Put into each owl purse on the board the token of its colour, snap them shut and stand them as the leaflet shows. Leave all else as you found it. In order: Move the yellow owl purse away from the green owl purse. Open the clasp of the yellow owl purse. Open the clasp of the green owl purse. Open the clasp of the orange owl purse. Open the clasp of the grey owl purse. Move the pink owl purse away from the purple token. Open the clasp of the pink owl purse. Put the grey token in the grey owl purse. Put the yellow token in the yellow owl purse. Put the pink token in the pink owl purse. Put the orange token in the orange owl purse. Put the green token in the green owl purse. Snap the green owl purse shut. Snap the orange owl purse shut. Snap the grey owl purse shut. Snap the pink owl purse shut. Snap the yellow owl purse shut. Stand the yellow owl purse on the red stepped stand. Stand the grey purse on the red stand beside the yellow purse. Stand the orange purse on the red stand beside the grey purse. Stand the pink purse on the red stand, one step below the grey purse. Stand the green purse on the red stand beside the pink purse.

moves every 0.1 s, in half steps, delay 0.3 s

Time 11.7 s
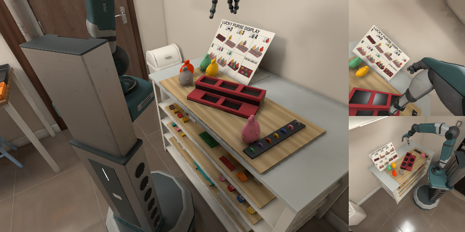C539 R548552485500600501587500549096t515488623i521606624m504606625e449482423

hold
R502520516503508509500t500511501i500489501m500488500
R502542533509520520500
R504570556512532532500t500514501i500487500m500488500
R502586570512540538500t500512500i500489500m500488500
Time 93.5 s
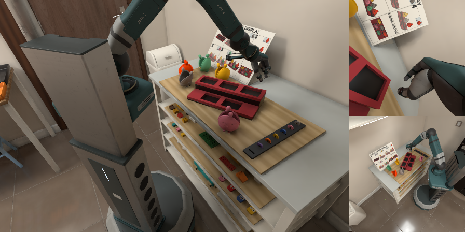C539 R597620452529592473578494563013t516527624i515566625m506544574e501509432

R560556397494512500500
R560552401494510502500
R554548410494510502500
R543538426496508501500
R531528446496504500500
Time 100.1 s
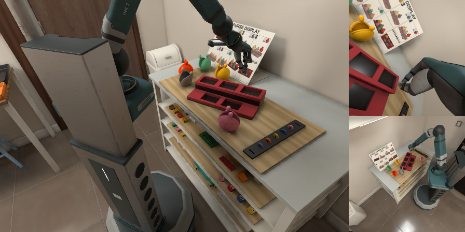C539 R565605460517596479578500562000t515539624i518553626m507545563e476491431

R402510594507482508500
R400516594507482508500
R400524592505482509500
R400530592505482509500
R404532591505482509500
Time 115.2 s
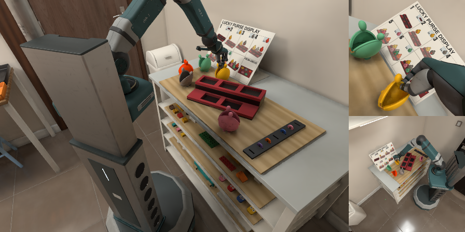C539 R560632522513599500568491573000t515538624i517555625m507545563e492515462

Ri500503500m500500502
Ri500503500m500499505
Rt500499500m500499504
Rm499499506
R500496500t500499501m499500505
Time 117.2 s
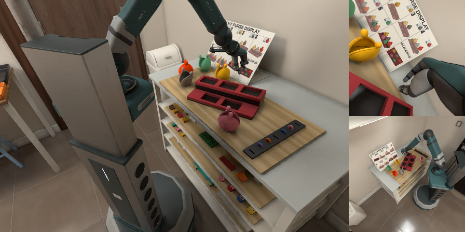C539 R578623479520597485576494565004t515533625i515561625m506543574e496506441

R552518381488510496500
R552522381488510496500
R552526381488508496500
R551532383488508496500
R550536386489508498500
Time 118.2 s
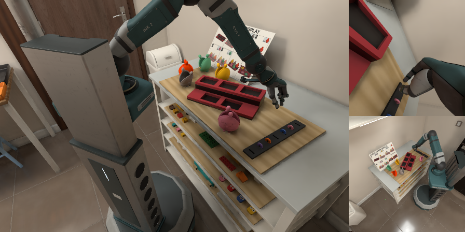C539 R605637417521590462586502552004t515533625i515561625m506543574e513522419

R510506475497500499500
hold
R500502496
R500500500500500500500
hold
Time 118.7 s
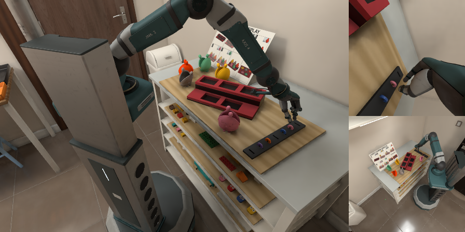C539 R610640407520589458586504550004t515533625i515561625m506543574e516527414

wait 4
R500518500t500496500i500504500
R500534500
R500540500
R500534500
R498520501
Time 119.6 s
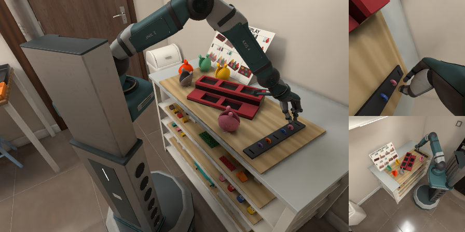C539 R610644407520589458586504550008t515531625i516564625m506544574e517529414

hold
R500500500
hold
Rt500507500i500495500
hold
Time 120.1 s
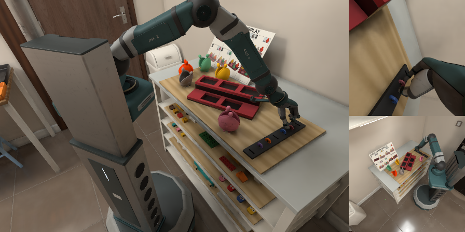C539 R610648407520589458586504550010t515529625i516565625m506544574e518532414

Rt500506500i500495500
Rt500506500i500495500
Rt500505500i501495500
Rt500505500i501495500
Rt500505500i501494500
Rt500506498i500495498
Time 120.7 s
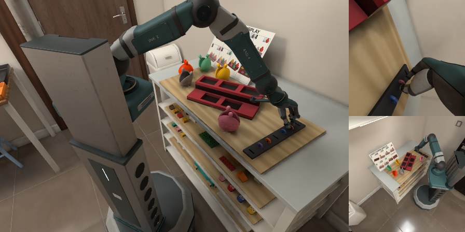C539 R610648406520589458586504550000t515538625i516558626m506544574e518532414

Rt501510496i501490496m500500497
Rt502514494i503486494
Rm500500497
Rt501514495m500500497
Rm500500497
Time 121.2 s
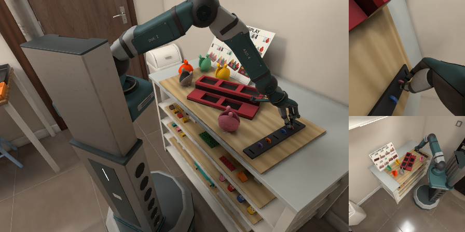C539 R610648407520589458586504550000t515541624i516556626m506544572e518532414

Rm500500497
hold
Rm500500497
hold
hold
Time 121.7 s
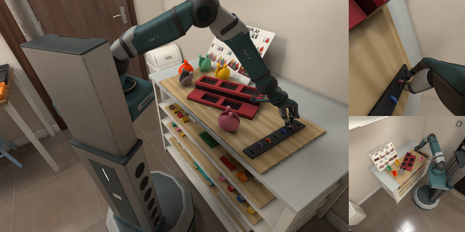C539 R610648406520589458587504550000t515542624i518556626m506544567e518532414

R498480501t502513495m500501497
R496458501
R485434501503504501500
R470420498508508504500
R454402498510514505500
R439394497515518505500
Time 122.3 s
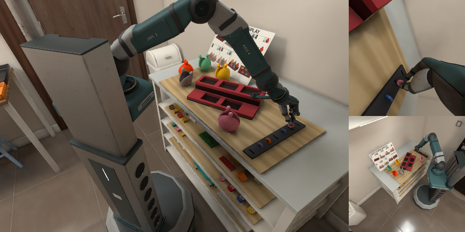C539 R608641407520589459587504549000t516542624i518556626m506545563e515526414

R427394497517520506500
R416402497518524508500
R402424495521528511500
R387450495524534513500
R378480494526538512500
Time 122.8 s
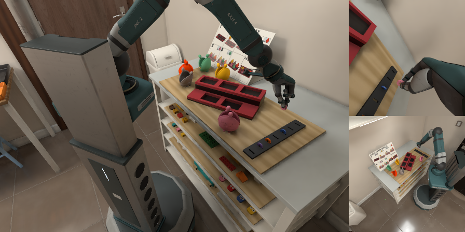C539 R589613407509595470594502533000t515542624i518556626m506545563e497503414

R375502495526540512500
R378520494526540512500t503512496i501485494
R387530495524538513500
R409530495519532510500
R432526495514524508500
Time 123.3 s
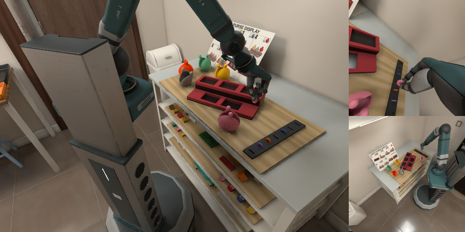C539 R561611407495599489600506505000t515542624i518556626m506545563e478490414

R456518495508514505500
R473510497503508503500
R489504498503504501500
R497502499501502502500
hold
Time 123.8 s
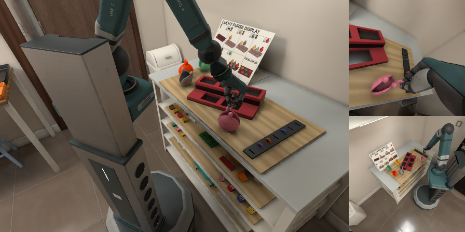C539 R545617407489599501598511487000t516541624i517556626m506545563e473488413

R500500500
hold
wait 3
R501490504493488498500
R503482509483472495500
R506480515474450493500
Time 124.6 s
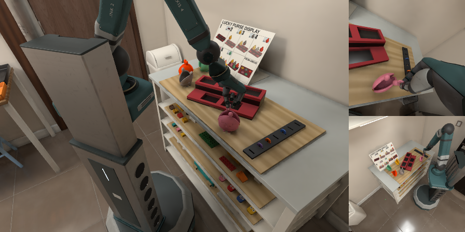C539 R544617407488599502598512486000t516541624i517556626m506545563e473488413

R508486521463436492500
R508492523458426490500
R507500525453424489500
R505510524453428489500
R506518521455434489500
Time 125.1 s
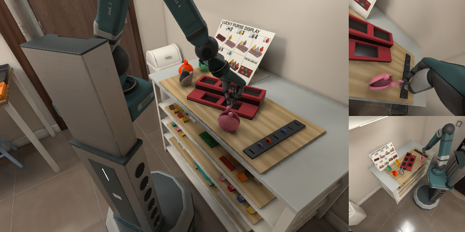C539 R546613409497597477597508522000t516541624i517556626m506545563e469487416

R504520518462446490500
R504518516471460491500
R502514510483474494500
R500508506490486495500
R499504503496494500500t504513495
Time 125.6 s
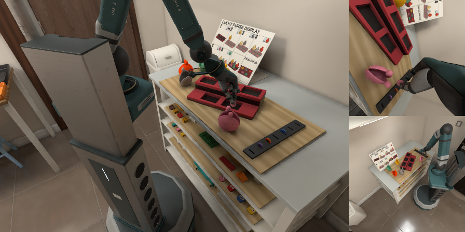C539 R549616413530580448570519569000t516541624i517556626m506545563e474489418

hold
R500500500500500500500
hold
hold
R482498504506508500500
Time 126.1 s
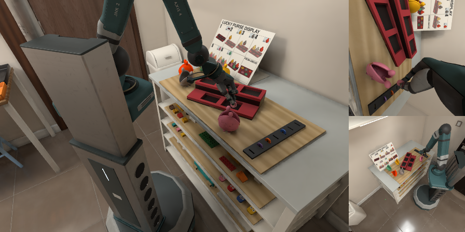C539 R549617414534577446565522573000t516541624i517556626m506545563e475489418

R467498508513514500500
R467498508513514501500
R479498506511510500500
R491498503
R496500500
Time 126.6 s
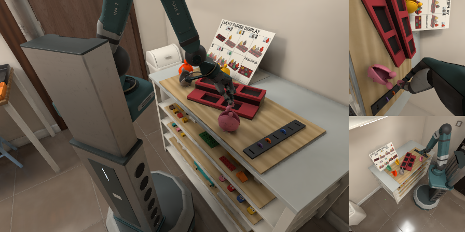C539 R544617415531580449570517570000t516541624i517556626m506545563e472488419

hold
hold
R516500496493494505500
R530502493488488507500
R531502493488486502500
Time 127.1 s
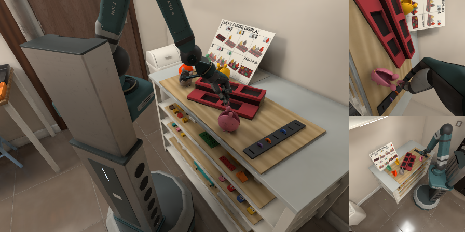C539 R542617415530582451572515568000t516541624i517556626m506545563e471488419

R523502494490490495500
R511500496493494494500
hold
hold
hold
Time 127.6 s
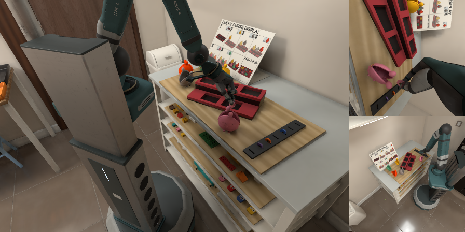C539 R548617413534578447566521572000t516541624i517556626m506545563e475489418

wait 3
R502504499513516500500
R506508498526530501500
R509518497532538501500
R509526497530538500500
R503534497519524499500
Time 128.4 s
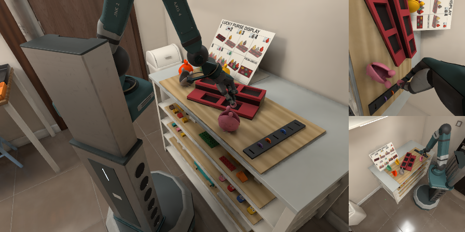C539 R548618413531580449571517569000t516541624i517556626m506545563e476490418

R498536494508512499500
R493528486502506499500
R489516476500506500500
R487510471500506500500
R486510473500506500500
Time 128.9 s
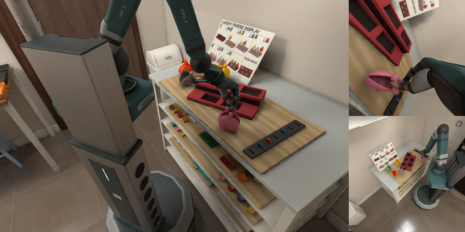C539 R549626412520588458584506553000t516541624i517556626m506545563e484494417

R491508482500504500500
hold
hold
Rt503512496
hold
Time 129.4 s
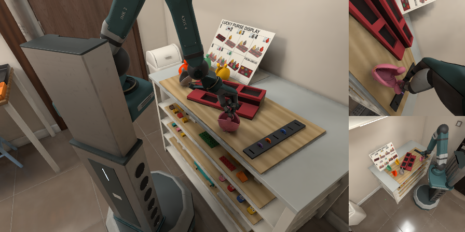C539 R546628407518588457587506549000t516541624i517556626m506545563e485495415

R500500500500500500500
R501486502
R501466504
R507450506500498500500
R511448507
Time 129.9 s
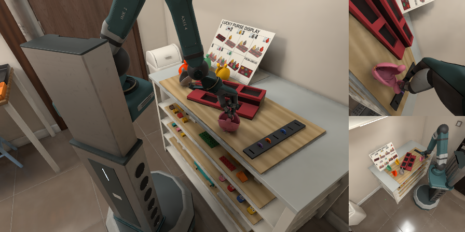C539 R546628407518588457587506549000t516541624i517555626m506545563e485494415

R515460507500498500500
R515478507500498500500
R513492506
hold
hold
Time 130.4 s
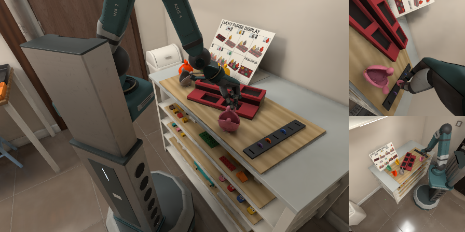C539 R549617408519588457586506550000t517541625i517555626m506545563e475489416

hold
hold
hold
R500498500
hold
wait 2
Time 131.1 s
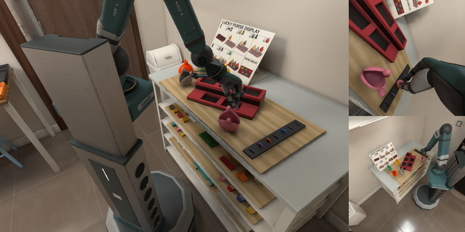C539 R550617409519588457586506551000t517541625i517555626m506545563e475489416

R500520500
R499540498
R501554497
R502554499
R498548501
R498536501t502513496i502485494
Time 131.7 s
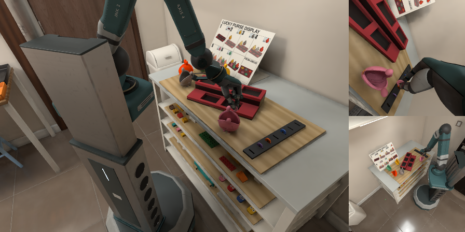C539 R550622409519588457586506551000t517541625i517555626m506545563e482493416

R498520501
hold
hold
R500500500
Rt501510497i501489496
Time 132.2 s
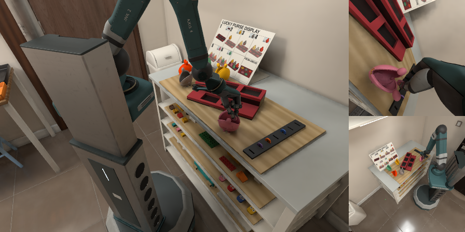C539 R550631409519588457586506551000t516541625i517555626m506545563e490497415

R500498500t500503499i500496499
Rt500499500i500501500
R500496500t500497500i500503500
Rt500495500i500505500
R500496500t500492499i499506499m500499505
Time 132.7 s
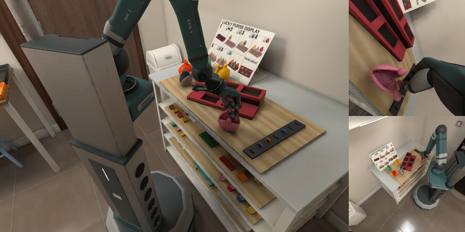C539 R550631409519588457586506551000t516540625i516556626m506545563e489497415

Rt500495500i500503500m500499504
R500498500i499501500m500499508
hold
Rm500501504
Ri500499500m500500502
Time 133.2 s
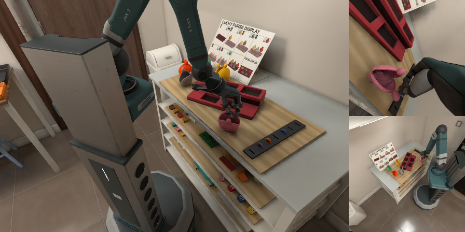C539 R550630409519588457586506551005t516532625i516562626m506543568e489497415

R500496500t499500499m500500502
R500474500m500500502
R502450499m500500502
R516446490500502500500
R535464479498504501500
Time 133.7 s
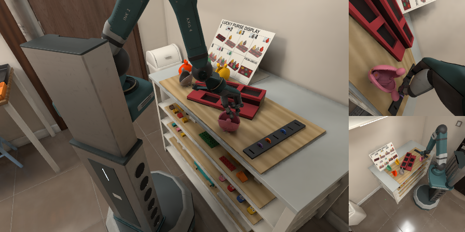C539 R550628409519588457586506551005t515533624i515561626m506543573e487496415

R565510461499506503500
R587552447497508503500
R596572441497506503500
R592570443497506503500
R574558453
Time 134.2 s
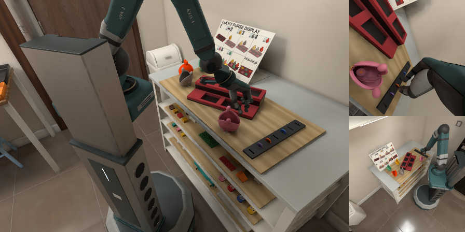C539 R562626402516588456588508547005t515532624i516561626m506543574e489497413

R557544464498504501500
R539530477
R523516487
R509508495
hold
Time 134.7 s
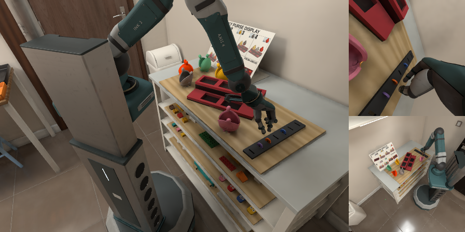C539 R579639390511588454589511544005t515532624i516561626m506543574e505512407

R500500500
hold
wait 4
R500516500t500496500i499504500
R501534502
R501540502i500503500
